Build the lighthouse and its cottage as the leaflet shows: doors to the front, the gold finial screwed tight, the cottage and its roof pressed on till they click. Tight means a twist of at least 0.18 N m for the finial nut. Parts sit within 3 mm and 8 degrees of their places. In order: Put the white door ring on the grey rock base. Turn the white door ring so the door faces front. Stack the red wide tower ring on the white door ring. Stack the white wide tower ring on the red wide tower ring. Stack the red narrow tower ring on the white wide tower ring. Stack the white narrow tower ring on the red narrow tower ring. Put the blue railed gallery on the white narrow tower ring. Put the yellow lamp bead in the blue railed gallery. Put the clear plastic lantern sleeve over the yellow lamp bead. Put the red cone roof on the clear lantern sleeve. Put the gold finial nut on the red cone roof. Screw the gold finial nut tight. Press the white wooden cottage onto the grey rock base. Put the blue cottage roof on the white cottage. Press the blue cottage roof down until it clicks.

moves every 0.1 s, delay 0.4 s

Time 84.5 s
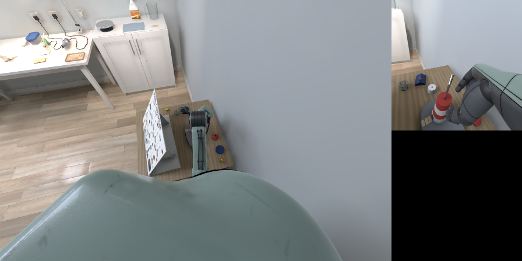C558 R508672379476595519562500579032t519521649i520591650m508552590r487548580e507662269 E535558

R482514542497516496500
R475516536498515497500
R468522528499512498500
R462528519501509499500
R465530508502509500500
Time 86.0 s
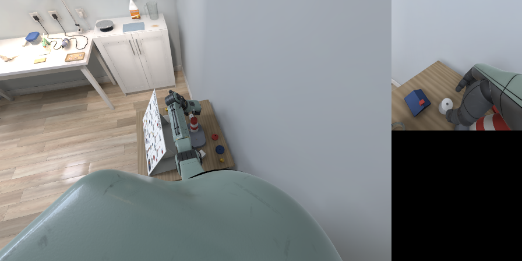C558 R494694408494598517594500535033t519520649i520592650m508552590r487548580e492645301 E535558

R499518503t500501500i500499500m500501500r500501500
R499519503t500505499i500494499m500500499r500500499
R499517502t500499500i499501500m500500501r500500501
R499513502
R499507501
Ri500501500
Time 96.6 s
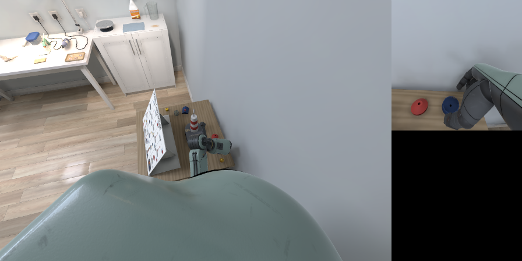C558 R536693342508592537598500478047t519511649i520601650m508553589r487549580e507665241 E535558

hold
hold
R500508504t500503500i500498500
R502516507t500505500i500496500
R503519508t500509500i500492500m500500498r500500498
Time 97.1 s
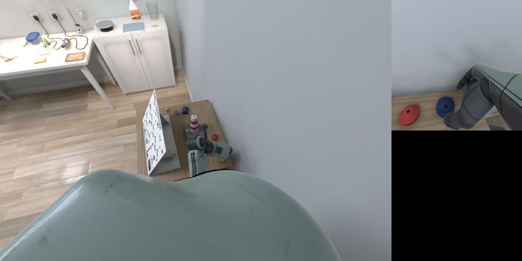C558 R538695339512592538595500468047t519511649i520601650m508553589r487549580e507665241 E535558

R502519508t500502500i500498500m499500500r500499500
R502517507t500498500i500501500m500500501r500500501
R502514505r500500501
R501508502
R500502501
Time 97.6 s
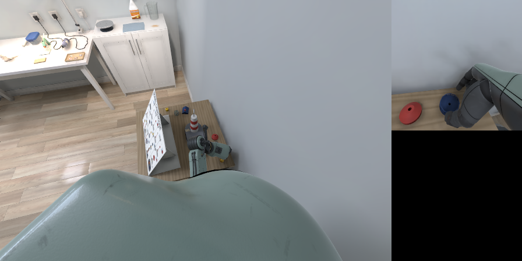C558 R538703343512592537595500468038t519518649i520595650m508553588r487548579e506665242 E535558

R500500500
Rt500503500i500498500
Rt500506500i500495500
Ri500495500
Rt500505500i500495500
Rt500504500i500495500
Ri500495500
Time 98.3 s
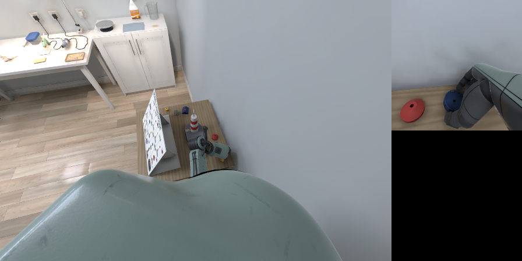C558 R539707344512592537595500469042t519515649i520597650m508553590r487548580e506665243 E535558

Rt500499500i500495500
Rt500503500i500497500m500500499
Rt501509499i501493499m500500496r500500497
Rt501514498i501490498r500500496
Ri501489498m500500496
Rt501514498i501487498m500500496r500500496
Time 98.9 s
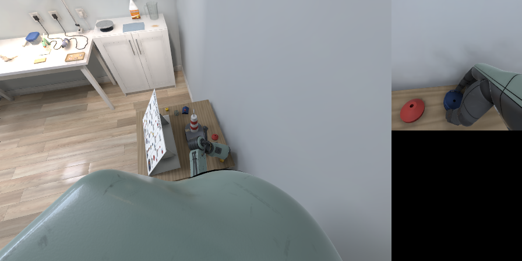C558 R539707344512592537595500469033t519519649i520590650m508553590r487548580e506665243 E535558

Rm500500496
Rm500500496r500500497
Rm500500496r500501497
R500498500
R499489499m500500497r500501497
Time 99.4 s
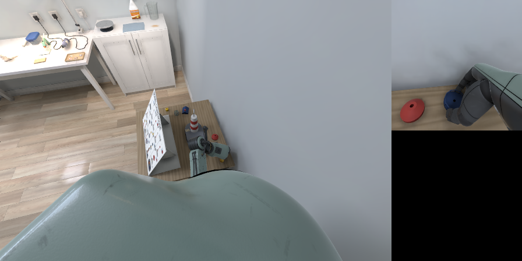C558 R539707344512592537595500469030t519522649i519589650m508553583r487548574e506665243 E535558

R498478499500499500500m500500497r500501497
R494467503500494500500
R489460507500488500500m500501498r500501498
R483458512501481500500
R479459518501475500500
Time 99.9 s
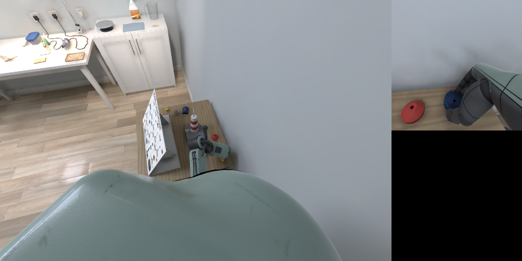C558 R539702344512592537595500469030t519522649i519589650m508553578r487550570e506665243 E535558

R479460521501472500500
R480459522502471500500
R481459522503471500500
R481459522503470501500
R481459523502470502500
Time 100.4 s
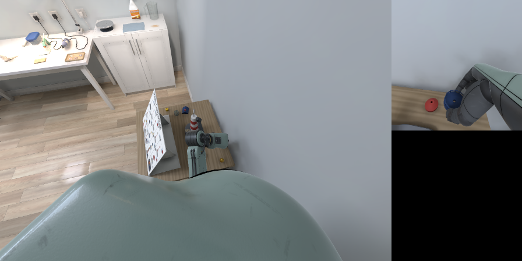C558 R529679352497592540600500508031t519522649i519589650m508554576r487551568e506665245 E535558

R481459524502471501500
R479461526501472501500
R477464527500474501500
R475469528499475500500
R475476528499475499500
